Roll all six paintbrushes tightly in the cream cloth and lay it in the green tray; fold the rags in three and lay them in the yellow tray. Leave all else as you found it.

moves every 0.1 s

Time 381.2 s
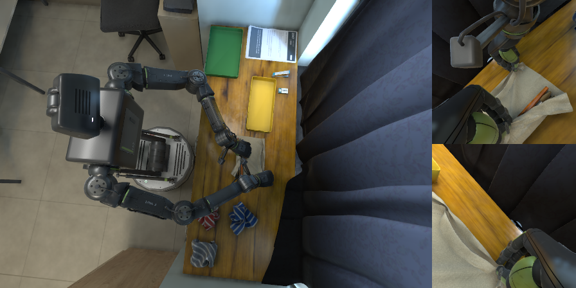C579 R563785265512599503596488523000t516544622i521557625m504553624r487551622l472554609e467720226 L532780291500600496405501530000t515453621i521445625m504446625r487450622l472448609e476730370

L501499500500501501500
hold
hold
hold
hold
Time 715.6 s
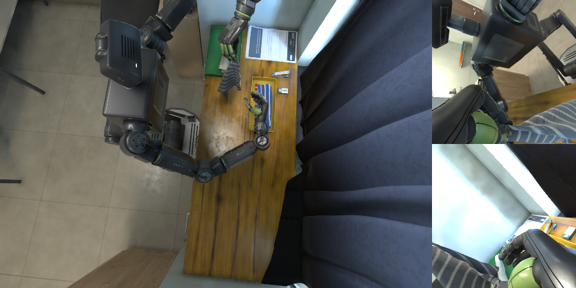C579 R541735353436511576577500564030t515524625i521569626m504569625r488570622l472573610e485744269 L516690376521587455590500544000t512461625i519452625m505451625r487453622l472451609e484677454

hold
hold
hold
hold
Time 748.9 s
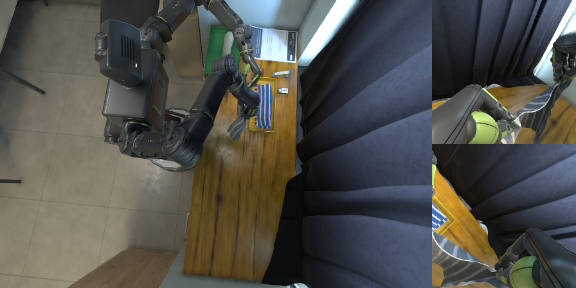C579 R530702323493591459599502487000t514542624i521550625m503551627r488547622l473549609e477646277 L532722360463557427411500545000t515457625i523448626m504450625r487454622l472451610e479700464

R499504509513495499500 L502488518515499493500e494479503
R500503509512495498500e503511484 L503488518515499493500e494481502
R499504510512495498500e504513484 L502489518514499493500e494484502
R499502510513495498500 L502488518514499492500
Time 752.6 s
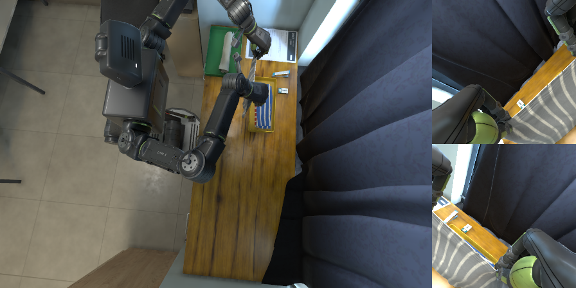C579 R541710345499599513600500505000t514542624i521549625m503552627r488547622l473549609e486662266 L544711390501600503405500530000t514457624i521448626m504451624r487454622l472451610e477674459

R520501496 L518503497500499499500
R520500496 L518503496
R519500497 L517503496e509498490
R519500497 L517502496e509497490
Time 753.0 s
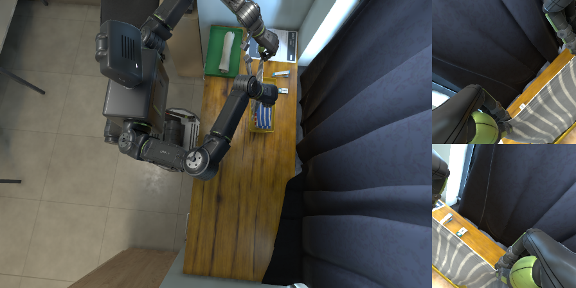C579 R550710344499599513600500505000t514542624i521549625m503552627r488547622l473549609e488665268 L553713389501600503404500529000t514457624i521448626m504451624r487454622l472451610e481674455

R519501496 L517501497
R519500496 L517502497
R520501497 L517504497
R519501497501500499500 L518503496
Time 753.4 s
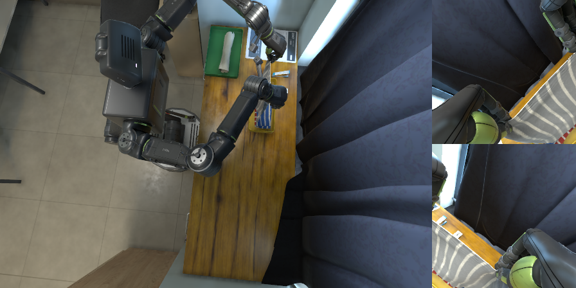C579 R560711342499599513600500505000t514542624i521549625m503552627r488547622l473549609e491668271 L562715388501600503404500529000t514457624i521448626m504451624r487454622l472451610e486674451

R519501497 L518503497
R519502497 L518503497
R519504497 L519503497
R519504498 L519503497
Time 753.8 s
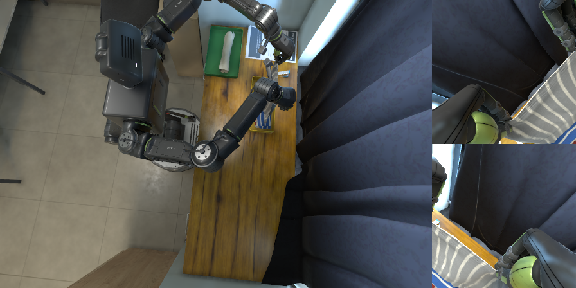C579 R569713341499599514600500505000t514542624i521549625m503552627r488547622l473549609e493671275 L570717387501600503404500529000t514457624i521448626m504451624r487454622l472451610e490675446

R519505498 L519504498
R518505498 L518506498e510502486
R516508498 L516508498
R510510498 L510509498
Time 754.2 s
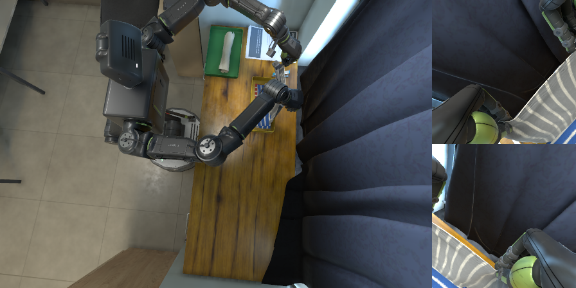C579 R577716341499599514600500505000t514542624i521549625m503552627r488547622l473549609e496675280 L578720386501600503404500529000t514457624i521448626m504451624r487454622l472451610e494677441

R504511498 L504511499
R500509498 L501509499
R499506499 L499506499
L498502499
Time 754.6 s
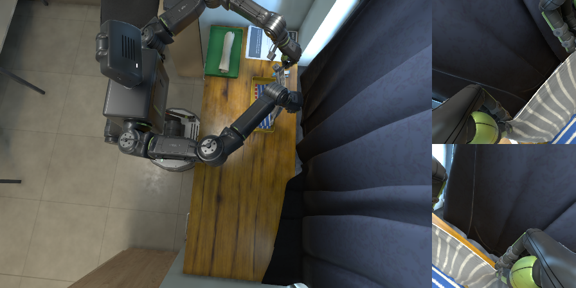C579 R578720341500599514600500505000t514542624i521549625m503552627r488547622l473549609e497678280 L579724386501600503404500529000t514457624i521448626m504451624r487454622l472451610e495679440

R498500499
L499499500
hold
hold
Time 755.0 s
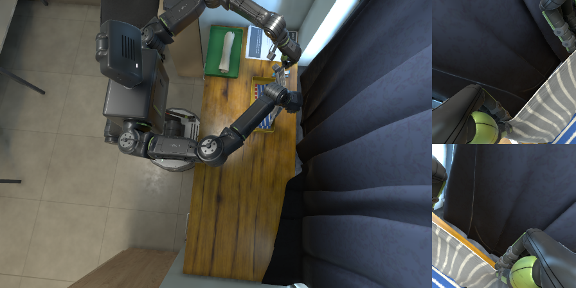C579 R578720341500599514600499505000t514542624i521549625m503552627r488547622l473549609e497678280 L579724386501600503404500529000t514457624i521448626m504451624r487454622l472451610e495679441

hold
hold
hold
hold
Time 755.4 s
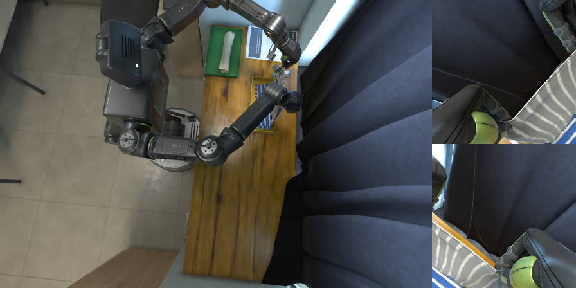C579 R578720341500599514600499505000t514542624i521549625m503552627r488547622l473549609e497678280 L579724386501600503404500529000t514457624i521448626m504451624r487454622l472451610e495679441

hold
hold
hold
hold
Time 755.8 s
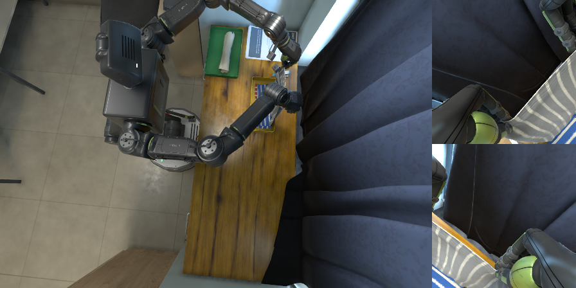C579 R578720341500599514600499505000t514542624i521549625m503552627r488547622l473549609e497678280 L579724386501600503404500529000t514457624i521448626m504451624r487454622l472451610e495679441

hold
hold
hold
hold
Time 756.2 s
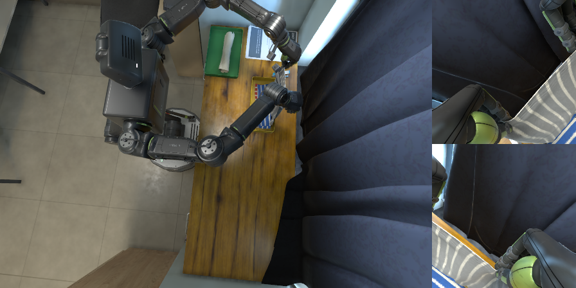C579 R578720341500599514600499505000t514542624i521549625m503552627r488547622l473549609e497678280 L579724386501600503404500529000t514457624i521448626m504451624r487454622l472451610e495679441

hold
hold
hold
hold
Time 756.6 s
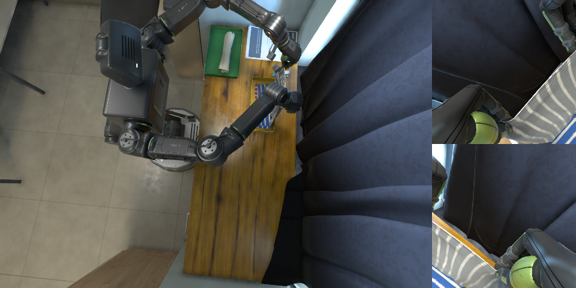C579 R578720341500599514600499505000t514542624i521549625m503552627r488547622l473549609e497678280 L579724386501600503404500529000t514457624i521448626m504451624r487454622l472451610e495679441

hold
hold
hold
R497499499 L497499499
R495500499 L495499499
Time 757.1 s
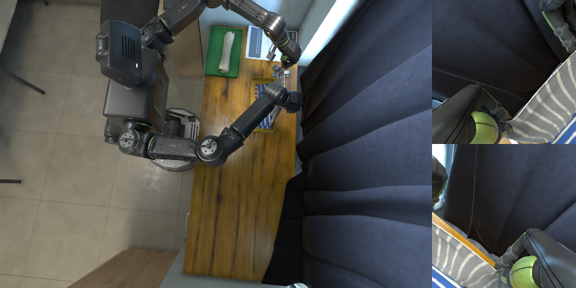C579 R577721341500599514600499505000t514542624i521549625m503552627r488547622l473549609e497678280 L579724386501600503404500529000t514457624i521448626m504451624r487454622l472451610e495679441

R492500499 L492499500
R490501500500500501500 L490501500501501501500
R489503500e498497496 L489504500
R488506500 L488506499
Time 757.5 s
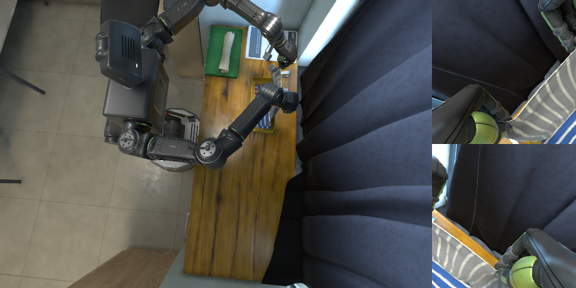C579 R574722341499599514600500505000t514542624i521549625m503552627r488547622l473549609e496677278 L576725387501600504405500530000t514457624i521448626m504451624r487454622l472451610e494679443

R489507500 L489508500
R489508500 L489508500
R489509499 L489509500
R489509499 L490509499
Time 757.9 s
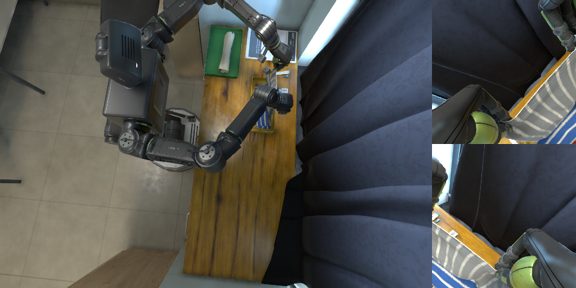C579 R569726342499599514600500505000t514542624i521549625m503552627r488547622l473549609e495676275 L571730387501600504404499530000t514457624i521448626m504451624r487454622l472451610e492680446

R490509499 L490509499
R490509500 L489508500
R489509500 L489509500
R489509500 L490509500e497501504
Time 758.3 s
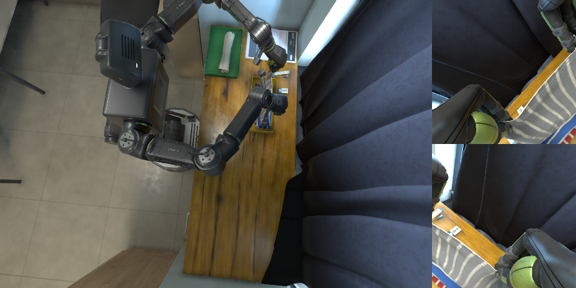C579 R565730342499599514600500505000t514542624i521549625m503552627r488547622l473549609e495677272 L567734387500600504405499530000t514457624i521448626m504451624r487454622l472451610e490682449

R490509499 L490509500e497499503
R489509499 L490508499e497502504
R489508500 L490508500e497504505
R490508500 L490509500
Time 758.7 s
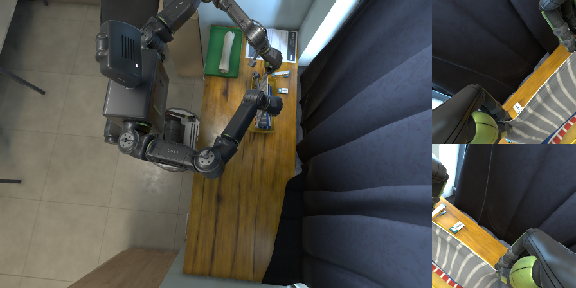C579 R561735342499599514600500505000t514542624i521549625m503552627r488547622l473549609e495678270 L563738388501600504405499530000t514457624i521448626m504451624r487454622l472451610e489683451

R490508500 L489509500
R490509499 L490509500
R490508499 L491507500
R492506500 L492506500
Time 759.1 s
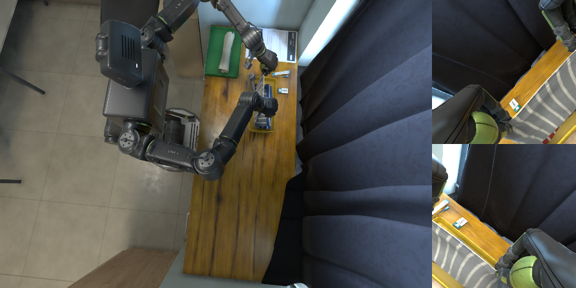C579 R557739342499599514600500505000t514542624i521549625m503552627r488547622l473549609e494679269 L559742388501600504405499530000t514457624i521448626m504451624r487454622l472451610e487684453

R494504500 L494504500
R495503499 L495503499
hold
hold
hold
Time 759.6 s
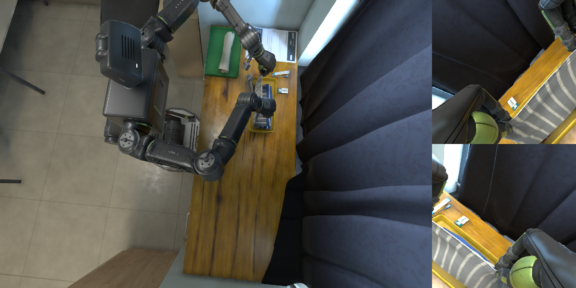C579 R556740342499599514600501505000t514542624i521549625m503552627r488547622l473549609e494679268 L558744388500600504405499530000t514457624i521448626m504451624r487454622l472451610e487685454

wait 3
R500497499 L501497499
R502496499 L503496499
R505494499 L504494499
R507492499 L505492499
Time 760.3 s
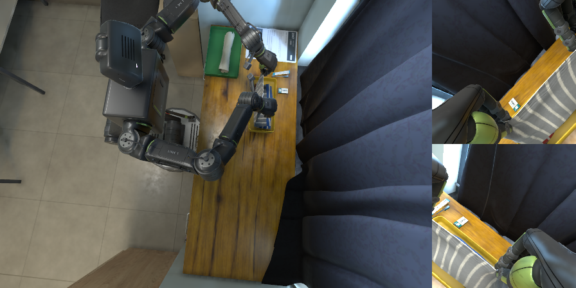C579 R558739342499599514600501505000t514542624i521549625m503552627r488547622l473549609e495679269 L559743388500600504405499530000t514457624i521448626m504451624r487454622l472451610e487685453

R508490499 L508490498500499499500
R509489498 L510488498
R510488498500500499500 L510488498
R510488498 L510488498
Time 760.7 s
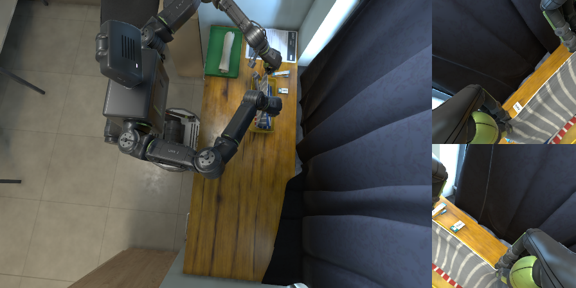C579 R562735342499599514600500505000t514542624i521549625m503552627r488547622l473549609e495678270 L564738387501600503404500529000t514457624i521448626m504451624r487454622l472451610e489683451

R510488499 L510488499
R510488499 L510488499
R510488498 L510488498e505494491
R511488498 L510488498
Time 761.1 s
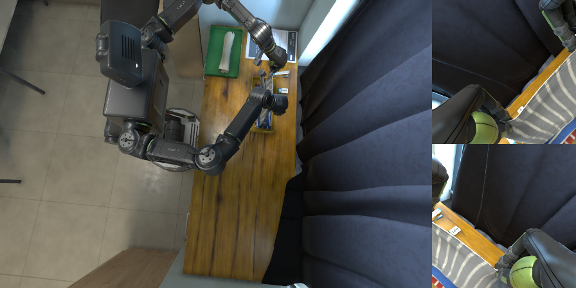C579 R567730342499599514600500505000t514542624i521549625m503552627r488547622l473549609e495678273 L568734387501600503404500529000t514457624i521448626m504451624r487454622l472451610e491682448

R511488498 L510487498
R510488498501500499500 L510488498500500499500
R510488499 L511488499
R511489498 L511488499
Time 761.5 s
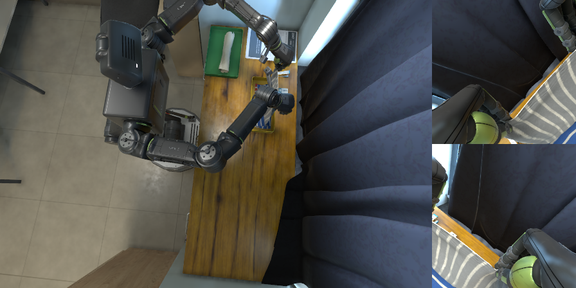C579 R571726342500599514600499505000t514542624i521549625m503552627r488547622l473549609e496678275 L573730387502600503404500529000t514457624i521448626m504451624r487454622l472451610e493680445

R511490498 L511489499
R511490499 L511490498
R510491499 L510491498
R508493498 L508492498
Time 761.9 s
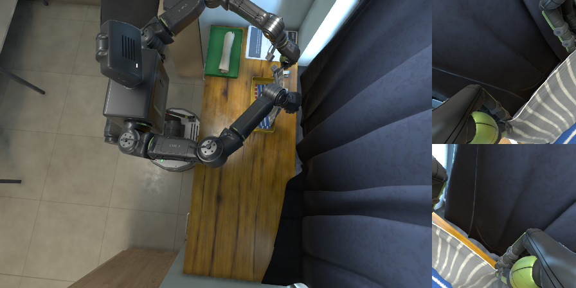C579 R577722341500599514600499505000t514542624i521549625m503552627r488547622l473549609e497678280 L579725387502600503404501529000t514457624i521448626m504451624r487454622l472451610e495680441

R505495498 L505494498
R503496498 L503496499
R501497499 L501497499
hold
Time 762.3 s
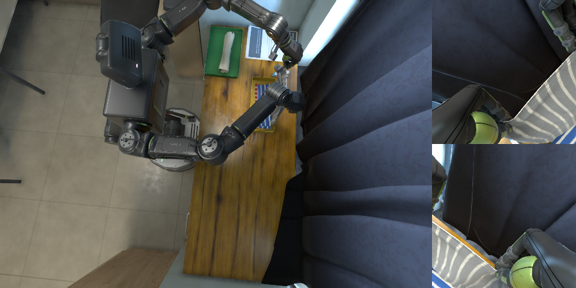C579 R579720341500599514600499505000t514542624i521549625m503552627r488547622l473549609e497678281 L581724386502600503404501529000t514457624i521448626m504451624r487454622l472451610e496679439

hold
R499499499500500500500
hold
hold
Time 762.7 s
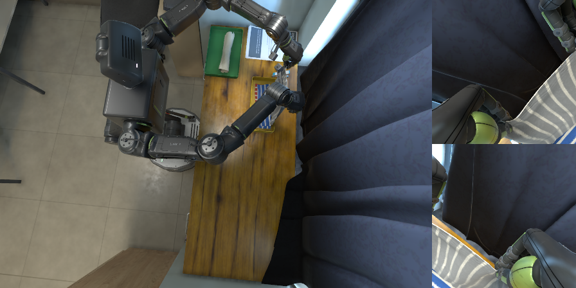C579 R580720341500599514600499505000t514542624i521549625m503552627r488547622l473549609e497678282 L581724386502600503404501529000t514457624i521448626m504451624r487454622l472451610e496679439

R498499499
R497500499 L498501499
R496501498 L497502500500500501500
R495503498500500501500 L495504500
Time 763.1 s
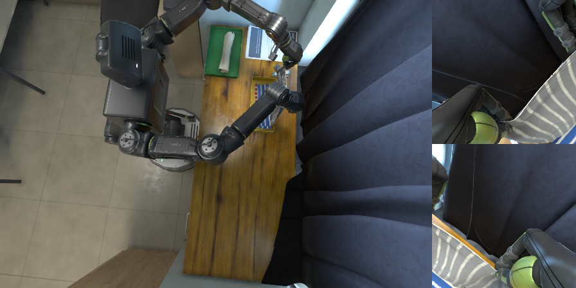C579 R579721341500599514600499505000t514542624i521549625m503552627r488547622l473549609e497678281 L581725386501600503404500529000t514457624i521448626m504451624r487454622l472451610e496680439

R494505499 L494505499
R491507499 L492508500
R490508499 L490508500
R489508499 L489508500e496499506
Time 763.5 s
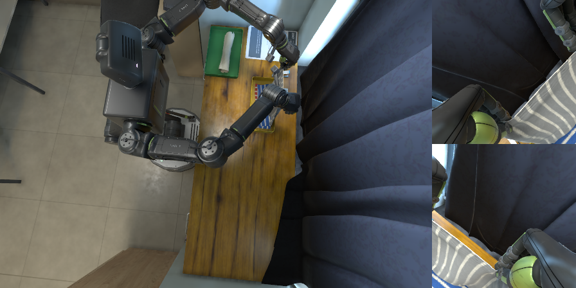C579 R576724341499599514600500505000t514542624i521549625m503552627r488547622l473549609e497679278 L578728387501600503404500529000t514457624i521448626m504451624r487454622l472451610e495681442

R489508500 L490508500
R490508499 L490508500
R490509499e498498495 L489509500
R489509500e498497496 L489508499
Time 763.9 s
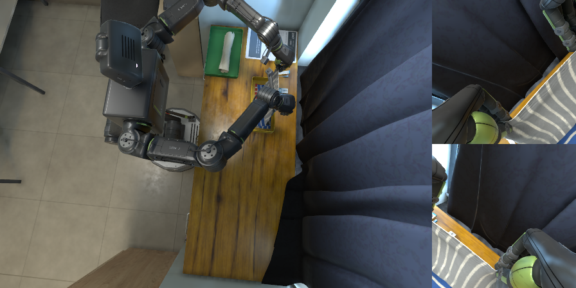C579 R572728341499599514600500505000t514542624i521549625m503552627r488547622l473549609e496678276 L574732387501600503404500529000t514457624i521448626m504451624r487454622l472451610e493681445

R489507500e499501495 L490508500
R489508500 L490508500
R489508499 L490508500
R489509500 L489509500
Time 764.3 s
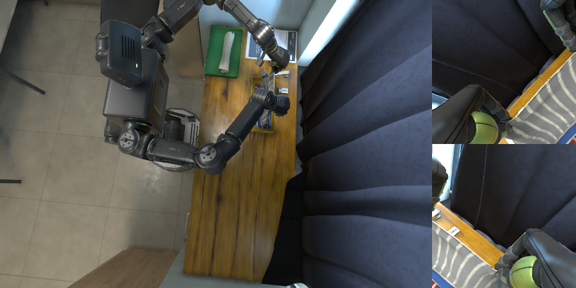C579 R568732342499599514600500505000t514542624i521549625m503552627r488547622l473549609e496678273 L570736387501600503404500529000t514457624i521448626m504451624r487454622l472451610e492682447

R490508500 L489509500
R490508499 L490508500
R489508499 L490508500
R489509500 L489508499
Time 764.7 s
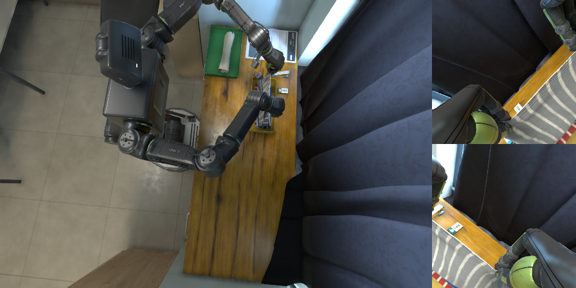C579 R564736342499599514600500505000t514542624i521549625m503552627r488547622l473549609e495679271 L566741388501600503404500529000t514457624i521448626m504451624r487454622l472451610e490684450

R490508500 L490507499
R491507499 L491506500
R492505499 L492506500
R494504499 L494504500
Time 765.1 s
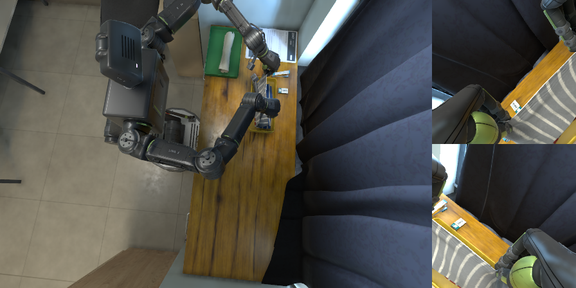C579 R561740342499599514600501505000t514542624i521549625m503552627r488547622l473549609e495680270 L562743388501600503404500529000t514457624i521448626m504451624r487454622l472451610e489685452

R495502500 L496503500
R497501499 L497501500
hold
R499499499
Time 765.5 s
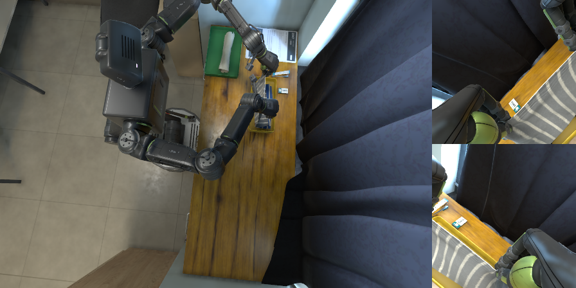C579 R559741342499599514600501505000t514542624i521549625m503552627r488547622l473549609e495680269 L561745388501600503404500529000t514457624i521448626m504451624r487454622l472451610e488686452

hold
hold
hold
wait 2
R500497499 L501497499
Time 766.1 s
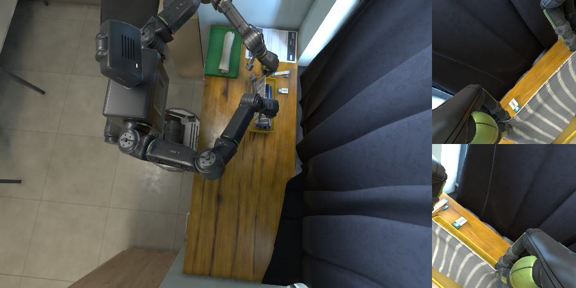C579 R560741342499599514600501505000t514542624i521549625m503552627r488547622l473549609e495680269 L561745388501600503404500529000t514457624i521448626m504451624r487454622l472451610e488686452

R502495499 L502495499
R504493499500500499500 L504493498
R505491499 L505491498
R506488498 L506488498
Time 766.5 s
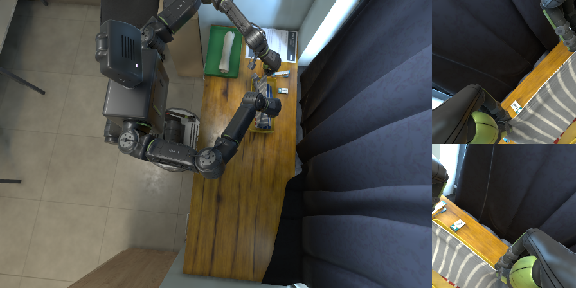C579 R562738342499599514600500505000t514542624i521549625m503552627r488547622l473549609e495679270 L564742388500600503404500529000t514457624i521448626m504451624r487454622l472451610e489685451

R508487498 L508486498
R508487498 L508486498e504492492
R508487499 L509486499
R508487499 L509486498500501499500
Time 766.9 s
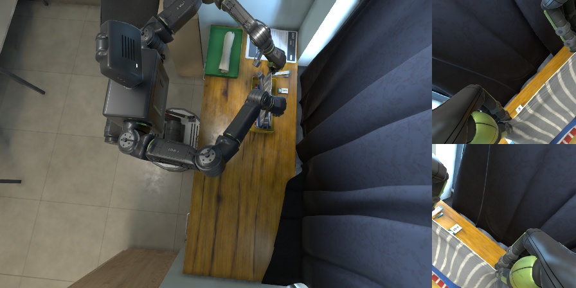C579 R566733342499599514600500505000t514542624i521549625m503552627r488547622l473549609e495678272 L568737387501600503404500529000t514457624i521448626m504451624r487454622l472451610e490682449

R509486499 L509486498
R509486499 L509486498
R508487498 L508486498
R508487498 L508486499
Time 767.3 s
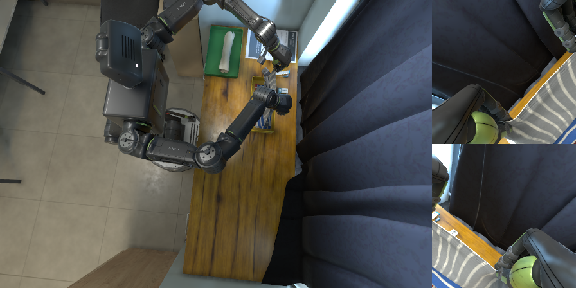C579 R570728342499599514600500505000t514542624i521549625m503552627r488547622l473549609e496677274 L572732387501600503405500530000t514457624i521448626m504451624r487454622l472451610e492681446

R508486498 L508486498
R509486499 L509486498
R509487498 L509486499
R509487498 L508486499
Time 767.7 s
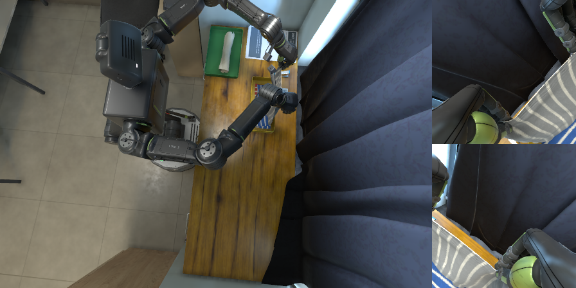C579 R574723341499599514600500505000t514542624i521549625m503552627r488547622l473549609e496677277 L576727387501600503405500530000t514457624i521448626m504451624r487454622l472451610e494680443

R508486498 L508486498
R508486499 L509486498
R508488499 L508488498
R507494498 L506494499
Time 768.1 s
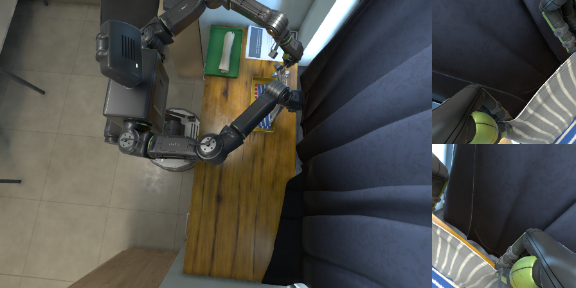C579 R579717341499599514600500505000t514542624i521549625m503552627r488547622l473549609e497676281 L581721386501600503404500530000t514457624i521448626m504451624r487454622l472451610e496678439

R504501498 L504501499
R501504499 L501504499
R499504499 L499504499
R498502499
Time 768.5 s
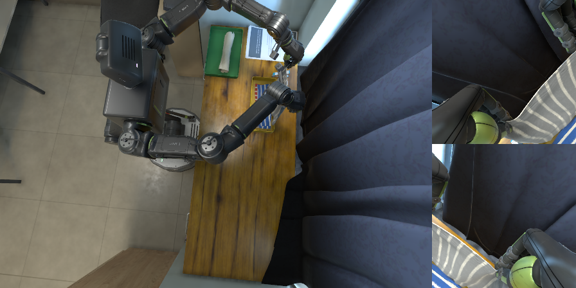C579 R579719341499599514600500505000t514542624i521549625m503552627r488547622l473549609e497677282 L582723386501600503405500530000t514457624i521448626m504451624r487454622l472451610e496679438

hold
L499499499
hold
hold
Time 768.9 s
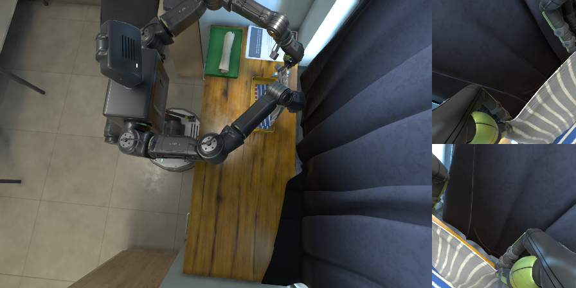C579 R579719341500599514600500505000t514542624i521549625m503552627r488547622l473549609e497678282 L582723386501600503405500530000t514457624i521448626m504451624r487454622l472451610e496679438

hold
hold
hold
hold
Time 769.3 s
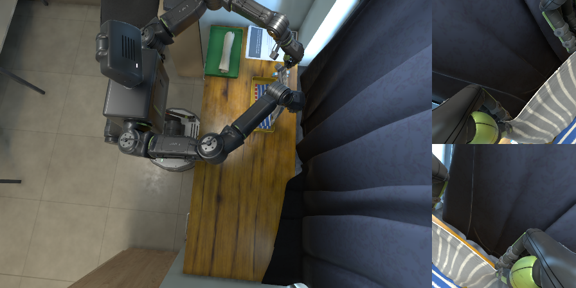C579 R579719341500599514600500505000t514542624i521549625m503552627r488547622l473549609e497678282 L582723386501600503405500530000t514457624i521448626m504451624r487454622l472451610e496679438

hold
hold
hold
hold
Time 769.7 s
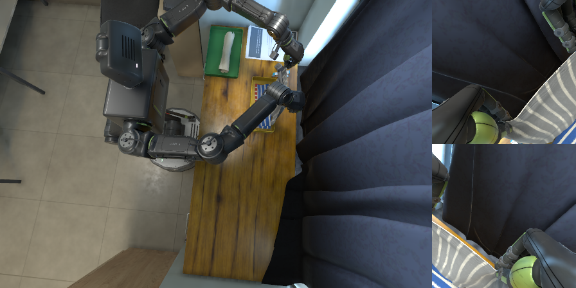C579 R579719341500599514600500505000t514542624i521549625m503552627r488547622l473549609e497678282 L582723386501600503405500530000t514457624i521448626m504451624r487454622l472451610e496679438

hold
hold
hold
hold
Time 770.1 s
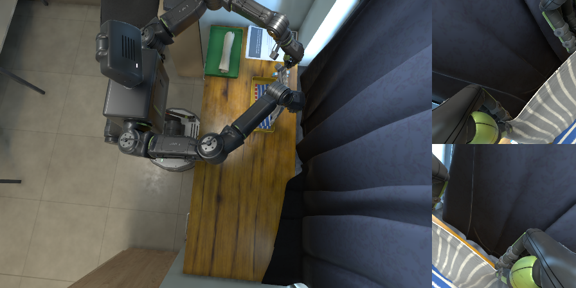C579 R579719341500599514600500505000t514542624i521549625m503552627r488547622l473549609e497678282 L582723386501600503405500530000t514457624i521448626m504451624r487454622l472451610e496679438

R498501499 L498500499
R498503499 L497502499
R498505499 L497505500
R497506499 L496506500501499500500
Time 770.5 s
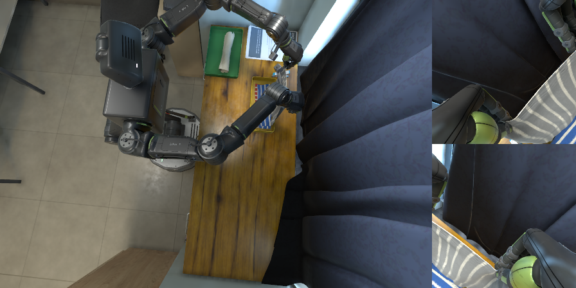C579 R579721341500599514600500505000t514542624i521549625m503552627r488547622l473549609e497678282 L581725386501600503404500530000t514457624i521448626m504451624r487454622l472451610e496680439

R494508499 L494508499e499499501
R492508499 L492508499
R491508499 L490508500
R490508499 L490508500
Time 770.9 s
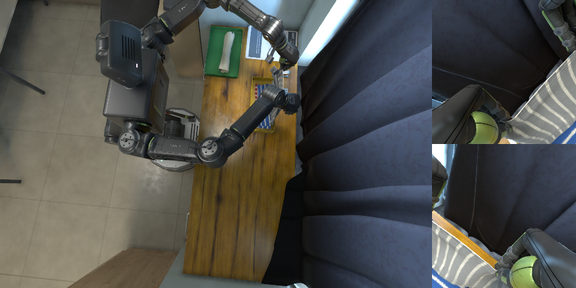C579 R576725341500599514600500505000t514542624i521549625m503552627r488547622l473549609e497679279 L578729387501600504404500529000t514457624i521448626m504451624r487454622l472451610e495680441

R489508500 L490508500
R490507500 L490507500
R490507499 L490507500
R489508499 L490508500
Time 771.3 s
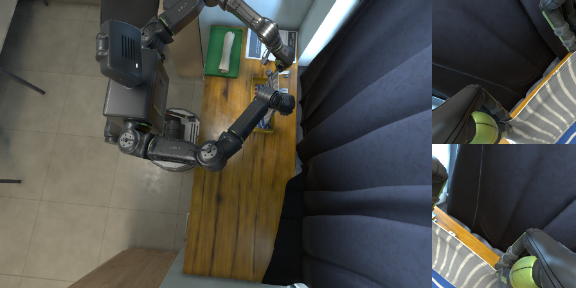C579 R573729341500599514600500505000t514542624i521549625m503552627r488547622l473549609e497679276 L575732387501600504404500529000t514457624i521448626m504451624r487454622l472451610e493681444

R490508500 L490508500
R490507500e499498497 L490508500
R490507499 L490508499
R490507499 L490507499
